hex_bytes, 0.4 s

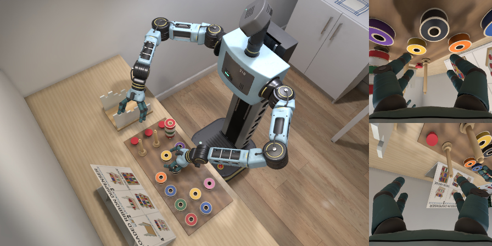R -212 1099 703, -24 77 -59, 93 0 -37, 99, tips 19 -57 131, 19 58 132, -19 58 132, -19 -58 132. L -14 1234 528, -61 77 20, -31 0 -95, 72, tips 19 44 131, 19 -44 131, -19 -44 131, -19 44 131. Base. Camera 1333, 3 86 52, 100 -4 0

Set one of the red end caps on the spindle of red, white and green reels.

93280FA847FB7EA80163F8008AE7FF8007598018007598018008A78018008008008008008005A3800800800800800800800800800800800800800800800
